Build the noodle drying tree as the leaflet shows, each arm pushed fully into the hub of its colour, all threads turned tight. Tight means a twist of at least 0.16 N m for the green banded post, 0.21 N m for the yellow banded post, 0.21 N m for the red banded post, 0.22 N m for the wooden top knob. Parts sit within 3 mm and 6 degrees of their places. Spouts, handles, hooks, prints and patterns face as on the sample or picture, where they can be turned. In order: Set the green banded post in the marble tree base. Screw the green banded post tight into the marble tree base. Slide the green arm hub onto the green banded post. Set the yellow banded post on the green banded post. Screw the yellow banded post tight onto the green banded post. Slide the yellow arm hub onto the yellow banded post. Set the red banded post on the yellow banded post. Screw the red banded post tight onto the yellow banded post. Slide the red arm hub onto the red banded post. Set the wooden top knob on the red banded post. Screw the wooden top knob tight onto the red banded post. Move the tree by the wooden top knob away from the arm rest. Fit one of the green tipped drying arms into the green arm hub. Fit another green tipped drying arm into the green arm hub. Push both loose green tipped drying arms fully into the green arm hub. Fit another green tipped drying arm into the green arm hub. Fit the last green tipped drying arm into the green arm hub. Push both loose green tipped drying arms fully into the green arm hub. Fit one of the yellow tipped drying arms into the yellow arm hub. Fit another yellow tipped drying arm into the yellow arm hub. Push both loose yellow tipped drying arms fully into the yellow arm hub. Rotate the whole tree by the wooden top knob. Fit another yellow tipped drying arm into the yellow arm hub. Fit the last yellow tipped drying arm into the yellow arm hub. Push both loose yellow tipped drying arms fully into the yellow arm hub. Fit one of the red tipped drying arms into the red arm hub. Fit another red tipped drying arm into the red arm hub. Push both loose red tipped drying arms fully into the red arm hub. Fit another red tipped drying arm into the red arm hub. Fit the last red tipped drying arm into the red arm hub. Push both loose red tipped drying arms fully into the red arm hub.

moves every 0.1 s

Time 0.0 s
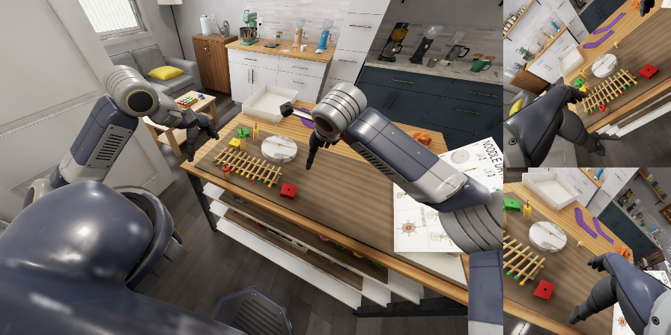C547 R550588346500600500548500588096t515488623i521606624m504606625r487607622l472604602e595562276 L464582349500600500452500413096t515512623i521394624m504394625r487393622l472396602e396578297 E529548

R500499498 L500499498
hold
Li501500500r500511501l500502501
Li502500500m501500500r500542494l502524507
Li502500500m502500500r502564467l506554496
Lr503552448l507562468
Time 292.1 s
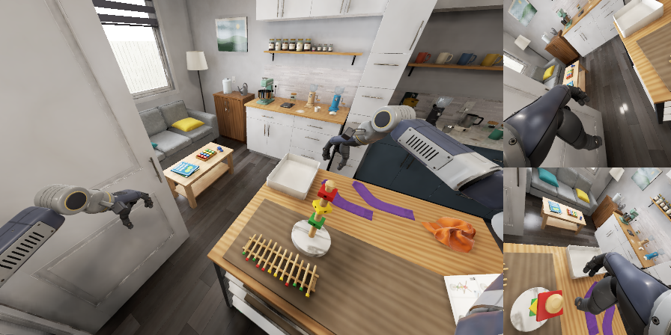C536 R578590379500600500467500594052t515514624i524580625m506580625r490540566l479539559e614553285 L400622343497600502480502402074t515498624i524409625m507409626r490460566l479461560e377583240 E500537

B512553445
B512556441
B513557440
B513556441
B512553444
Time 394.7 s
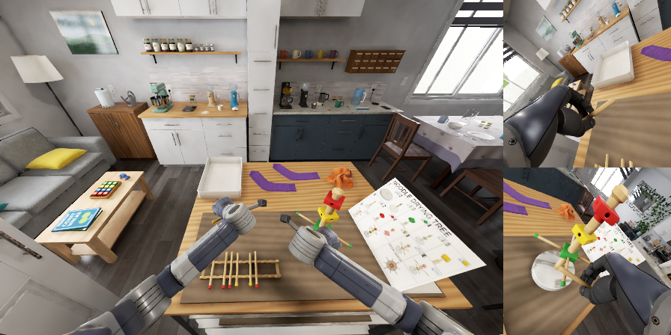C537 R563644327511599508578486561005t515537624i524556625m506557625r490542556l478542551e596618264 L478643358487597522549525417005t516463624i524442625m506443625r490458556l478458551e436624279 E500537

R538452495499482500500e540473476 L555497494506510503500t500489497m500505498e521494514
R537452496499482501500e537472471 L555497494506510503500e523492514
R536453496500482501500e532472468 L555497494507510503500e525491515
R535454497500482501500e527473467 L555497494507510502500e527490514
R534458499499482500500e521475468 L554497494507510502500e529489512
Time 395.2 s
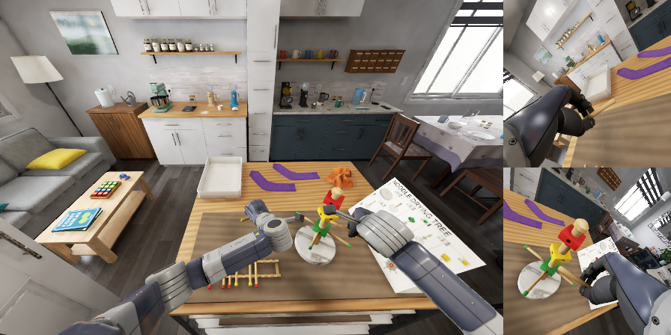C537 R583619326506599510553488584005t515537624i524556625m506557625r490542556l478542551e615603247 L509642357487592536531538413005t515463625i524442625m506443625r490458556l478458551e449620287 E500537

R532466503499482500500e514479471 L554497494507510502500e530488510
R529475506500483501500e509484476 L554498494507510501500e532488508
R526485511500484501500 L553497494506510501500e533487506
R524495516500485500500 L551497494506509501500e534486503
R521507521500485500500 L545497495506508501500e531486501
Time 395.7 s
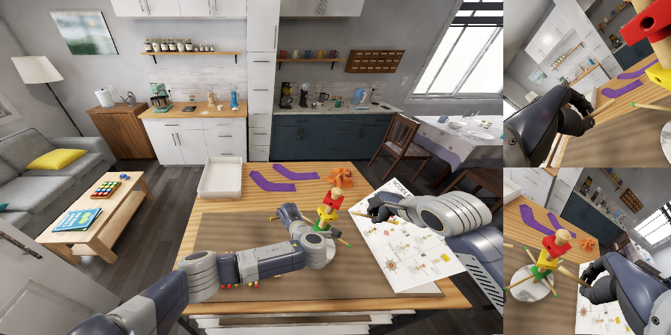C536 R599610332503599510525489596005t515537624i524556625m506557625r490542556l478542551e620594236 L539641354491587549514550414005t515463625i524442625m506443625r490458556l478458551e467613291 E500537

R519517526500486500500 L537498496505507500500
R515528531500487500500 L528498498503504500500
R512537534500487500500 L519499499501502500500
R511542536499487500500 L509499500
R510543537499488499500
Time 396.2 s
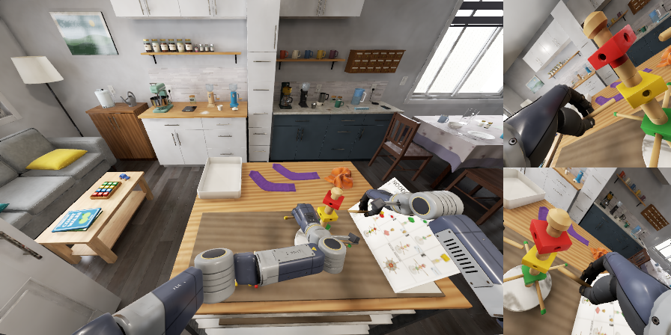C537 R607628351499600509501491600005t515537624i524556625m506557625r490542556l478542551e618598243 L550640354494585553509553416005t515463625i524442625m506443625r490458556l478458551e478608290 E500537

R508539533500489499500e495504527
R504533527500491500500e495502524
R496521515500494500500
R488509505
R489502499501499499500
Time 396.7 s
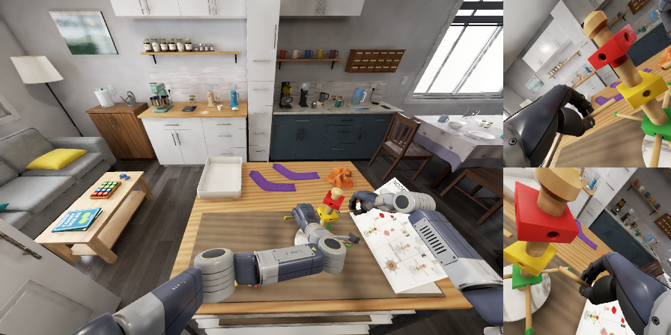C537 R607641361498600509489491599005t515537624i524556625m506557625r490542556l478542551e615599253 L550640354494585553509553416005t515463625i524442625m506443625r490458556l478458551e478608289 E500537

hold
hold
R499500499
hold
hold
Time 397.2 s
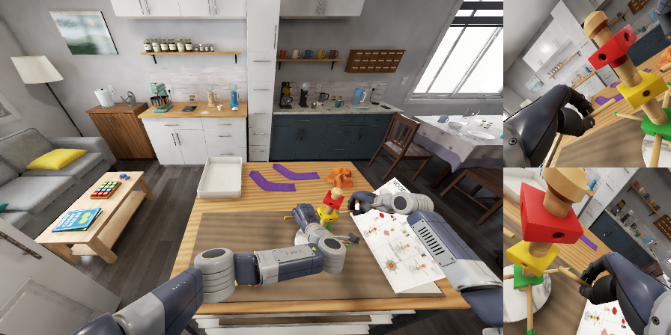C537 R607641361499600509489491599005t515537624i524556625m506557625r490542556l478542551e615600253 L550640354494585553509553416005t515463625i524442625m506443625r490458556l478458551e478608290 E500537

L498499498
R497498498 L497499498
hold
hold
hold
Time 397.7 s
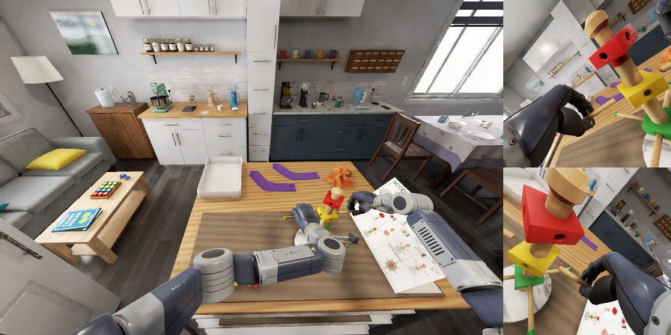C537 R607641361499600509489491599005t515537624i524556625m506557625r490542556l478542551e615600253 L550640354494585553509553416005t515463625i524442625m506443625r490458556l478458551e478608290 E500537

R495499499500500499500 L503499499
R491499498500501498500 L506499499500501501500
R491500498499501498500 L507499499500501502500
R492499498 L506500499
R492499498500500499500 L506500499
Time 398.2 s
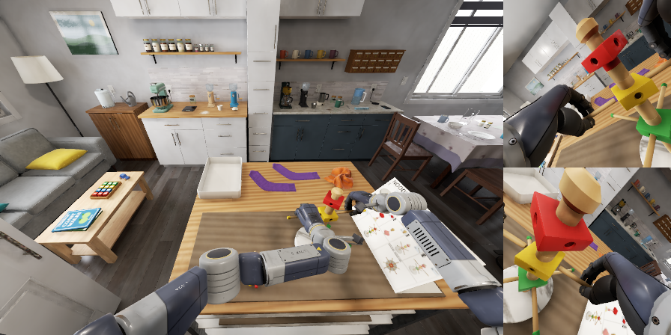C537 R603641361501600508489492599005t515537624i524556625m506557625r490542556l478542551e615600254 L554641354493585553508553416005t515463625i524442625m506443625r490458556l478458551e481606289 E500537

R492499498 L505499500
R493499498t500512496i499494498r500501499 L505499500
R493499498 L505499499
R495499498
L501498498
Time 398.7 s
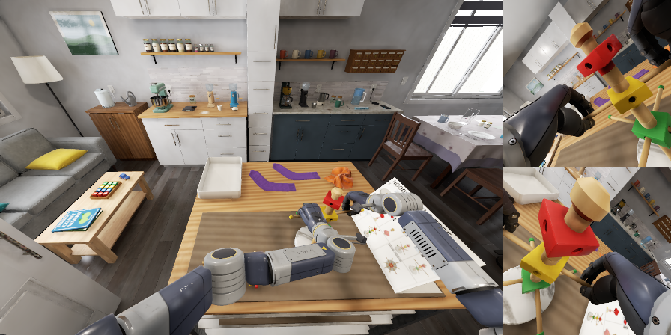C537 R601641360502600508489492599000t514541623i524554625m506555624r490543556l478542551e615601253 L556641355492585552508553415005t514463625i524443625m506443625r490458556l478458551e484605288 E500537

hold
Rt502505498m500499500
Ri499497499 Lt503489496
Rt501493502i500503501m500500502r500497511l501497509
R500499498m500498502
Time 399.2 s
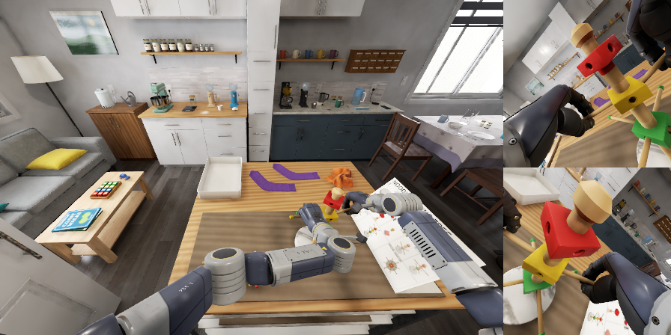C537 R601641360502600508489492599000t515543622i523553625m506554624r490542557l478541553e615601253 L556640355492585552508553416005t514463624i524443625m506443625r490458556l478458551e485605288 E500537

Rt500494502m500497501
Rt500501500i500499500m500500499r500500502l500500502
R500499499t500507498i500496499m500499498r500501498l500501499
Rt501511497i499494498m500497498r500500497l501500497
Rt501509497i499495498r500500497l501500497
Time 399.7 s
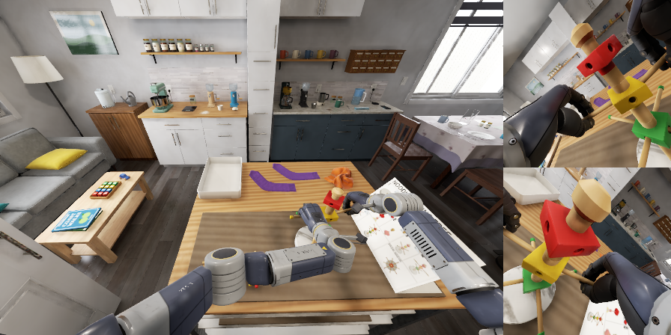C537 R601641360502600508489492599000t515543623i523552625m506552624r490540564l479539558e615601253 L556640355492585552508553416005t514463624i524443625m506443625r490458556l478458551e485605288 E500537

Rr500500497l501500497
Rt501504498i500498499m500499499l500501499 Lt501495499i500503499m500503499
R500499499t500496500i500505500m500506500r500500501l500500501 L499499499t500499500i500501500m500501500
R501499499t500486502i500511501m500513501r500501503l500500503 Lt500501500i500498500m500498500
R501499499t499484502i501513501m500513501r500501503l500499503 L498499498t500502500i500497500m500497500
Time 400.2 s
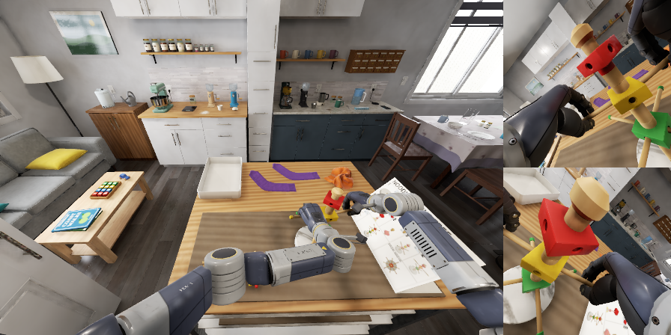C537 R602641360502600508489492599009t515536624i523559625m506560625r490540564l479539558e615601253 L556640355493585552508553416008t514465625i524441626m506442626r490458556l478458551e485605288 E500537

R504495499i500511501m500511501r500500502l500500502 L494496495t500503500i500496500m500496500
R509488499r500500502 L487490492t501508500i500492500m500492500r500501502l500501501
R516486499 L480488490t501508500r500503503l501503503
R523489500e506489502 L472491491r500502506l501502505
R530494502e505489504 L465495493m500498500r500501504
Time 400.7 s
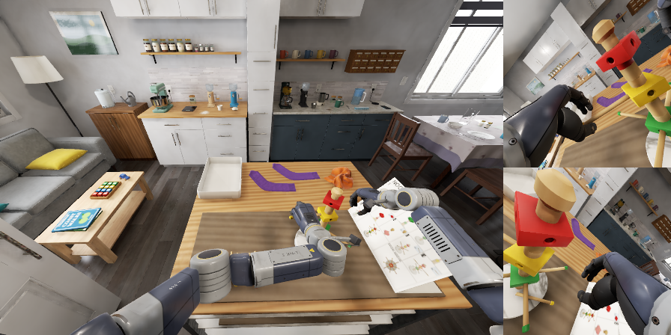C537 R611636361502600508489492599026t515527624i523568626m506568625r490541566l479539559e617597254 L547636351493585553508553416025t515473625i524433625m506433625r490460561l479461555e475609290 E500537

R538497504e503491506 L460498494r500500503l500500502e463515502
R535504505 L461503497r500500502l500500502e465514499
R526513506 L467510501r500500502e471513496
R514524507 L477519507r500500502
R504534508500500500500 L489529514500500499500r500500502l501500502
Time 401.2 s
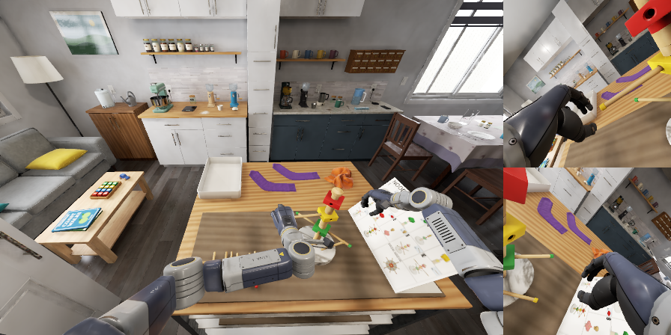C537 R625644365501600508489492599026t515527624i523568626m506568625r490541566l479539559e616596258 L530642353493585553508553416026t515473625i524433625m506433625r490460564l478461557e458617289 E500537

R498539510500500501500 L496535519r500500502
R496540510 L499538520500499499500r500500502
R496540510 L499534518l500500501
R496540510501500500500e485508521 L498526514
R496536508 L498517508500500499500
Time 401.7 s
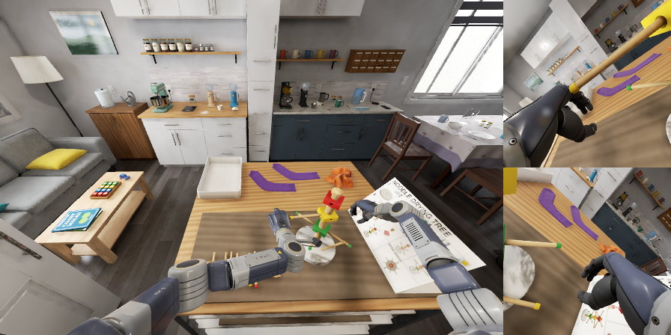C537 R624667371499600508489492599026t515527624i523568626m506568625r490541566l479539559e608603267 L530661362493585552509553415026t515473625i524433625m506433625r490460566l479461559e461618287 E500537

R497528506500500500500 L499507502
R497518503 L499500499
R498507501
hold
hold
hold
